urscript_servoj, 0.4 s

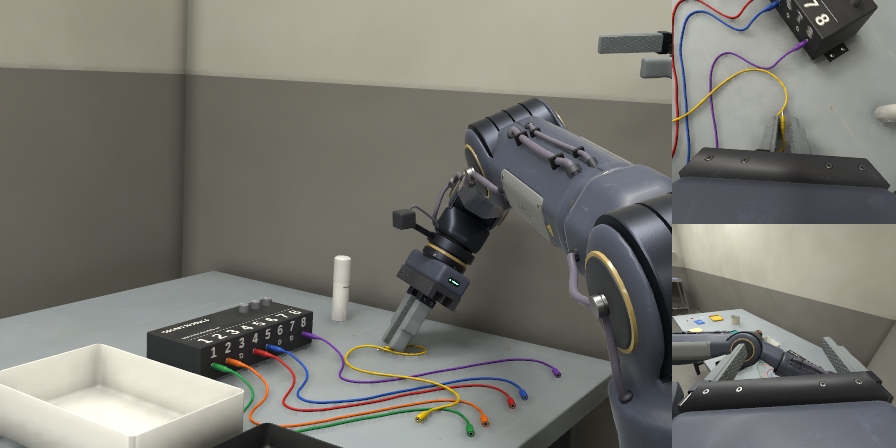R joints 0 13 6 108 75 62 50, 453 -15 404, 21 97 -8, 96 -19 22, 110. L joints -11 86 6 27 -55 86 -64, 673 151 15, 0 50 -87, 100 0 0, 16. Torso joints 502. Camera -393 596 371, 94 -31 -17, -30 -95 5
servoj([0.0000, 0.2272, 0.1015, 1.8775, 1.3169, 1.0734, 0.8654]) # right
rq_move(0) # right
servoj([-0.1967, 1.4987, 0.1043, 0.4677, -0.9538, 1.4952, -1.1192]) # left
rq_move(217) # left
set_torso([0.502])

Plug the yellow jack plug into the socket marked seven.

servoj([-0.1955, 1.4982, 0.1044, 0.4704, -0.9533, 1.4942, -1.1191]) # left
rq_move(255) # left
